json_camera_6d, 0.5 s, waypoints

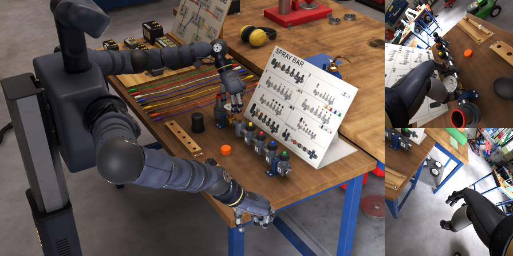R 162 260 1418, 5 83 56, 96 -20 21, 48, tips 15 15 125, 24 78 125, 6 78 126, -10 40 66, -21 39 59. L 143 -78 1980, 5 83 55, -48 -46 74, 48, tips 22 -15 125, 24 -76 125, 7 -80 125, -10 -43 56, -22 -42 51. Base. Camera 1985, -5 -83 -55
{"right": {"position": [0.162, 0.260, 1.418], "rotation": [-0.282, -0.521, 0.806, 0.958, -0.198, 0.207], "gripper": 0.048, "thumb": [0.015, 0.015, 0.125], "index": [0.024, 0.078, 0.125], "middle": [0.006, 0.078, 0.126], "ring": [-0.010, 0.040, 0.066], "little": [-0.021, 0.039, 0.059]}, "left": {"position": [0.143, -0.078, 1.980], "rotation": [-0.875, 0.305, -0.377, -0.481, -0.462, 0.745], "gripper": 0.048, "thumb": [0.022, -0.015, 0.125], "index": [0.024, -0.076, 0.125], "middle": [0.007, -0.080, 0.125], "ring": [-0.010, -0.043, 0.056], "little": [-0.022, -0.042, 0.051]}, "base": [0.000, 0.000, 0.000]}

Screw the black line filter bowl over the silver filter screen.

{"right": {"position": [0.162, 0.260, 1.418], "rotation": [-0.282, -0.521, 0.806, 0.958, -0.199, 0.207], "gripper": 0.048, "thumb": [0.015, 0.016, 0.125], "index": [0.024, 0.077, 0.125], "middle": [0.006, 0.078, 0.126], "ring": [-0.010, 0.040, 0.066], "little": [-0.021, 0.039, 0.059]}, "left": {"position": [0.143, -0.078, 1.980], "rotation": [-0.872, 0.306, -0.381, -0.486, -0.461, 0.742], "gripper": 0.057, "thumb": [0.015, -0.011, 0.125], "index": [0.024, -0.082, 0.125], "middle": [0.006, -0.082, 0.125], "ring": [-0.010, -0.041, 0.065], "little": [-0.022, -0.040, 0.058]}, "base": [0.000, 0.000, 0.001]}
